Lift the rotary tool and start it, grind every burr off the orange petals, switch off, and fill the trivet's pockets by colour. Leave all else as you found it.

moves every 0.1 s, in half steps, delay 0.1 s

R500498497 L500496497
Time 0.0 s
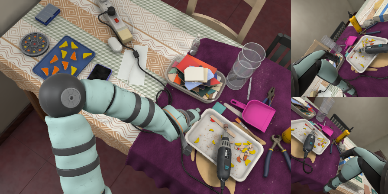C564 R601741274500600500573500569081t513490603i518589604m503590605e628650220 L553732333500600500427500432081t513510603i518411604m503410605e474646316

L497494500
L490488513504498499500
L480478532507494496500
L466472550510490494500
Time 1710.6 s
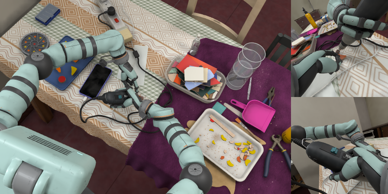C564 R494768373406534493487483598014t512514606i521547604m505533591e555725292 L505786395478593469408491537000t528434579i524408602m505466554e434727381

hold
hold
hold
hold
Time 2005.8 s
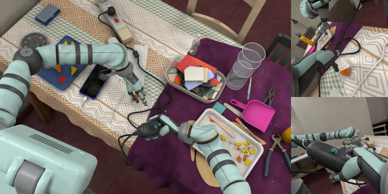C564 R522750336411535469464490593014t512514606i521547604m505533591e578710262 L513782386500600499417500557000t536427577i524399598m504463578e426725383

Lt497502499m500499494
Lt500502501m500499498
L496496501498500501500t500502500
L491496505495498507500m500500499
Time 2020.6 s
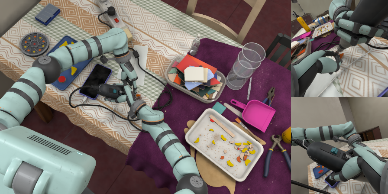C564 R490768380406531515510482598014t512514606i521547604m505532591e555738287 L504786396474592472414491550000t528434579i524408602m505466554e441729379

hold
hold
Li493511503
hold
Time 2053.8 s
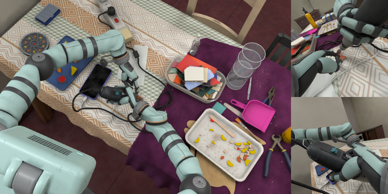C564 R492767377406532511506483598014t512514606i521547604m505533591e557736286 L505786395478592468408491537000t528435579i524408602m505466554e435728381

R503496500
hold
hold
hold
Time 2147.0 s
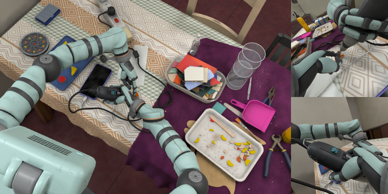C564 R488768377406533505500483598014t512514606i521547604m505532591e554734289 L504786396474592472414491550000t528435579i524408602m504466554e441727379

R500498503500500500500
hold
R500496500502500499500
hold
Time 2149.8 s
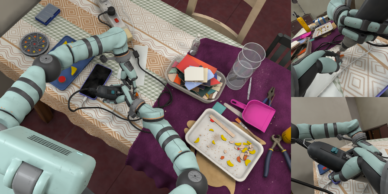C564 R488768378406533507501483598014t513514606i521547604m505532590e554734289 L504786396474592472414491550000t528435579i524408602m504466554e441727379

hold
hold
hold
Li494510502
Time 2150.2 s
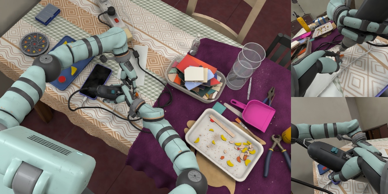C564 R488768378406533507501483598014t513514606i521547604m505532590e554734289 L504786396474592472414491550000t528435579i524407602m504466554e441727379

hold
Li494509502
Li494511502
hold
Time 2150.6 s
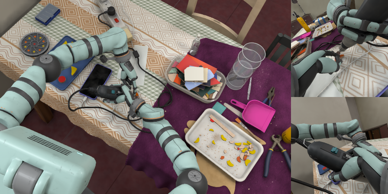C564 R488768378406533507501483598014t513514606i521547604m505532590e554734289 L504786396474592472414491550000t528435579i524408602m504466554e441727379

Li494511503
Li494510503
hold
R500498500
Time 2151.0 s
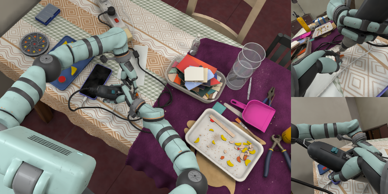C564 R488768378406533507501483598014t513514606i521547604m505532590e554734289 L504786396474592472414491550000t528435579i524408601m504466554e441727379

hold
hold
R500496500 Li494510504
hold
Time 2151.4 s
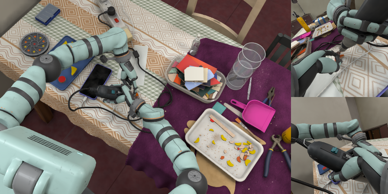C564 R488768378406533507501483598014t513514606i521547604m505532590e554734289 L504786396474592472414491550000t528435579i524408601m504466554e441727379

Li494512504
Li494511503
hold
Li494511503
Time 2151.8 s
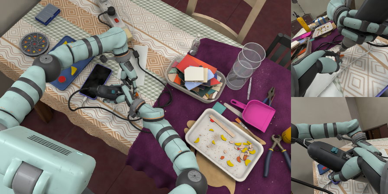C564 R488768378406533507501483599014t513514606i521547604m505532590e554734289 L504786396474592472414491550000t528435579i524408602m504466554e441727379

hold
R500494503500500500500
hold
hold
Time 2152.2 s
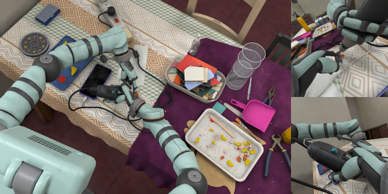C564 R488768379406533507501483599014t513514606i521547604m505532590e554734290 L504786396474592472414491550000t528435579i524408602m504466554e441727379

hold
hold
hold
hold
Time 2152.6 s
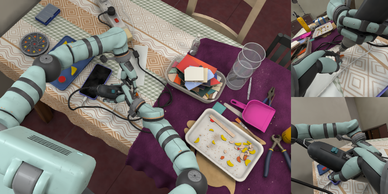C564 R488768379406533507502483599014t513514606i521547604m505532590e554734290 L504786396474592472414491550000t528435579i524408602m504466554e441727379

hold
hold
hold
hold
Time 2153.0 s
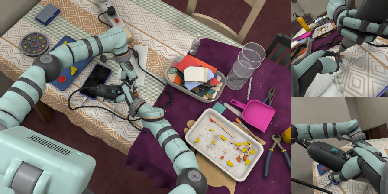C564 R488768379406533507502483599014t513514606i521547604m505532590e554734290 L504786396474592472414491550000t528435579i524408602m504466554e441727379

hold
hold
R501498502
hold
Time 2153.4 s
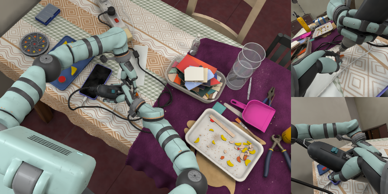C564 R488768379406533507502483599014t513514606i521547604m505532590e554734290 L504786396474592472414491550000t528435579i524408602m504466554e441727379

hold
hold
hold
hold
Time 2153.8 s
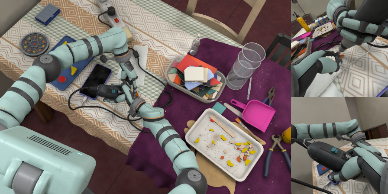C564 R488768379406533507502483599014t513514606i521547604m505532590e554734290 L504786396474592472414491550000t528435579i524408602m504466554e441727379

hold
hold
hold
hold
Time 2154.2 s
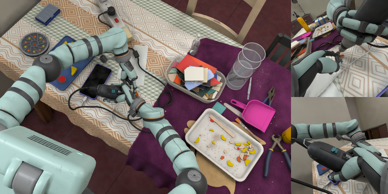C564 R488768379406533507502483599014t513514606i521547604m505532590e554734290 L504786396474592472414491550000t528435579i524408602m504466554e441727379

hold
Li494510502
hold
hold
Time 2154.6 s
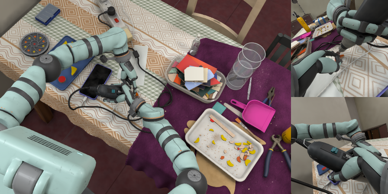C564 R488768379406533507502483599014t513514606i521547604m505532590e554734290 L504786396474592472414491550000t528435579i524408602m504466554e441727379

Li494511503
Li494510503
hold
hold
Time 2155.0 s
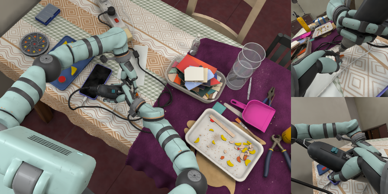C564 R488768379406533507502483599014t513514606i521547604m505532590e554734290 L504786396474592472414491550000t528435579i524408601m504466554e441727379

hold
R501496502 Li494511504
hold
R500498500 Li494512504
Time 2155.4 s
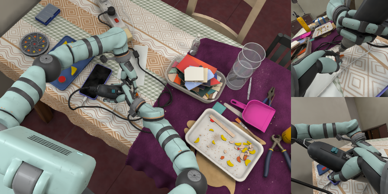C564 R488768379406533507502483599014t513514606i521547604m505532590e554734290 L504786396474592472414491550000t528435579i524408602m504466554e441727379

Li494511503
Li494511503
hold
hold
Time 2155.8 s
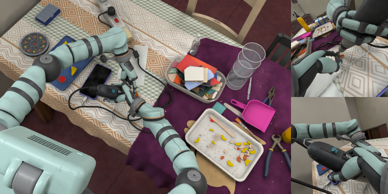C564 R488768379406533507502483599014t513514606i521547604m505532590e554734290 L504786396474592472414491550000t528435579i524408602m504466554e441727379

hold
hold
hold
hold
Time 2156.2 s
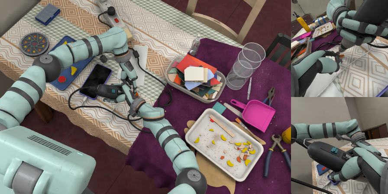C564 R488768379406533507502483599014t513514606i521547604m505532590e554734290 L504786396474592472414491550000t528435579i524408602m504466554e441727379

hold
hold
hold
R500496500
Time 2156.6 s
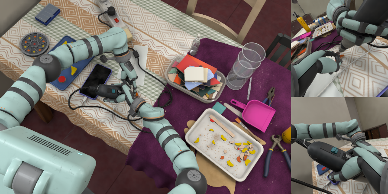C564 R488768379406533507502483599014t513514606i521547604m505532590e554734290 L504786396474592472414491550000t528435579i524408602m504466554e441727379

hold
hold
hold
hold
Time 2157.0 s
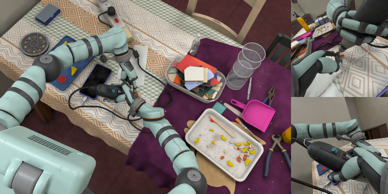C564 R488768379406533507502483599014t513514606i521547604m505532590e554734290 L504786396474592472414491550000t528435579i524408602m504466554e441727379

R500496503 Li494510502
hold
R500496500
hold
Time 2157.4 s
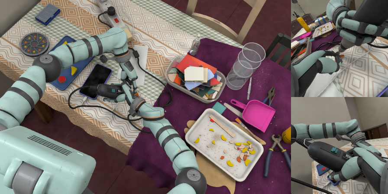C564 R488768380406533507502483599014t513514606i521547604m505532590e553734290 L504786396474592472414491550000t528435579i524408602m504466554e441727379

Li494511503
Li494512503
hold
R500498500503500500500
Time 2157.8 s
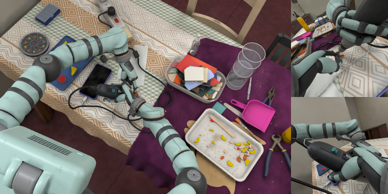C564 R488768380406533507502483599014t513514606i521547604m505532590e553734290 L504786396474592472414491550000t528435579i524408601m504466554e441727379

Li494512504
hold
R500496500500498500500
Li494510503
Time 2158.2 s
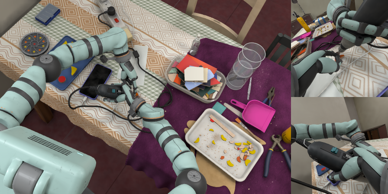C564 R488768380406533509503482598014t513514606i521547604m505532590e553735290 L504786396474592472414491550000t528435579i524408602m504466554e441727379

hold
hold
hold
hold
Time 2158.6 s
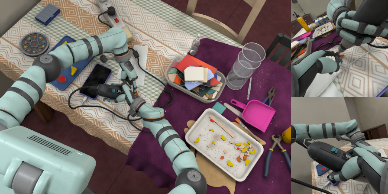C564 R488768380406533508503483598014t513514606i521547604m505532590e554734290 L504786396474592472414491550000t528435579i524408602m504466554e441727379

hold
hold
R500498503
hold
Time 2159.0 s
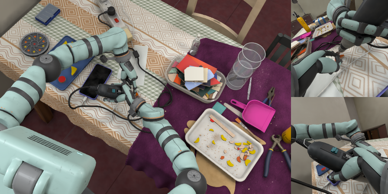C564 R488768380406533508503483598014t513514606i521547604m505532590e553734290 L504786396474592472414491550000t528435579i524408602m504466554e441727379

R500496500
hold
hold
hold
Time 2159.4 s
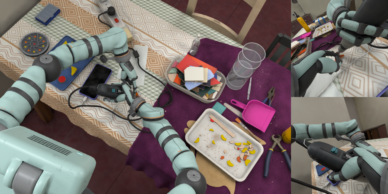C564 R488768380406533508503483598014t513514606i521547604m505532590e553734290 L504786396474592472414491550000t528435579i524408602m504466554e441727379

hold
hold
R501496502500500500500
Li495510503
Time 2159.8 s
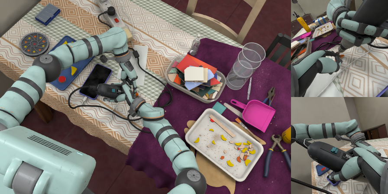C564 R488768380406533508503483598014t513514606i521547604m505532590e553734290 L504786396474592472414491550000t528435579i524408602m504466554e441727379

hold
R500498500
hold
Li494510503
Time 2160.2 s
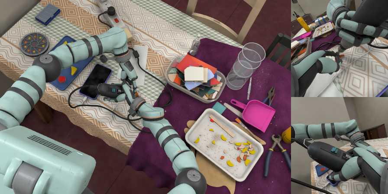C564 R488768380406533509504483599014t513514606i521547604m505532590e553734290 L504786396474592472414491550000t528435579i524408602m504466554e441727379

R500496500
hold
hold
hold
